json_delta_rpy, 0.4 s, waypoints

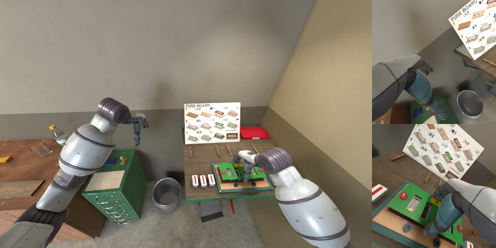R 562 -270 60, -3 -1 -100, 99 14 -3, 96, tips 21 -1 154, 34 115 155, 9 115 154. L 649 298 210, 0 0 -100, -100 0 0, 119, tips 21 13 152, 30 -130 154, 6 -130 154. Base. Camera 139 7 684, 79 6 -61, 8 -100 0

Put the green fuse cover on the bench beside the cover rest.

{"right": {"position": {"x": -0.1, "y": 0.0, "z": 9.5}, "grip": 0.67, "thumb": {"thumb_x": 1.0, "thumb_y": 17.0, "thumb_z": 1.2}, "index": {"index_x": -1.1, "index_y": -8.3, "index_z": 0.7}, "middle": {"middle_x": 0.0, "middle_y": -9.1, "middle_z": -0.3}}, "left": {"position": {"x": 0.1, "y": 0.0, "z": 0.0}}}
